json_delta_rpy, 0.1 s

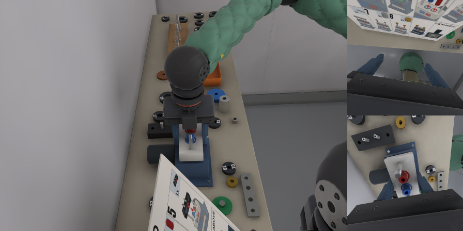R 750 -94 92, -1 0 -100, -99 -16 1, 56. L 553 264 233, 0 0 -100, 0 -100 0, 110. Camera 666 401 633, 18 -72 -67, -98 -17 -8

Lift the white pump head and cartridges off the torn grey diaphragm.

{"right": {"position": {"x": 0.0, "y": 0.0, "z": 13.9}, "grip": 0.42}}
